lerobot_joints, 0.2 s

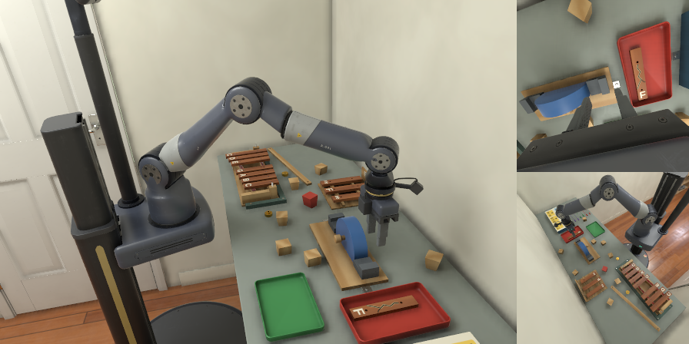R joints 44 60 45 0 75 -32, 502 -430 145, -1 0 -100, -21 -98 0, 45. Torso joints 525. Base. Camera -17 -1040 737, 30 84 -45, 92 -38 -9
{"j1.pos": 44.2, "j2.pos": 60.2, "j3.pos": 45.1, "j4.pos": -0.1, "j5.pos": 74.9, "j6.pos": -32.1, "grip.pos": 41, "t1.pos": 524.9, "forward.pos": 0.0, "left.pos": 0.0, "turn_left.pos": 0.0}

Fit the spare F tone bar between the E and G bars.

{"j1.pos": 39.3, "j2.pos": 57.5, "j3.pos": 50.3, "j4.pos": -0.1, "j5.pos": 72.6, "j6.pos": -26.7, "grip.pos": 41, "t1.pos": 524.9, "forward.pos": -0.1, "left.pos": 0.1, "turn_left.pos": 0.0}
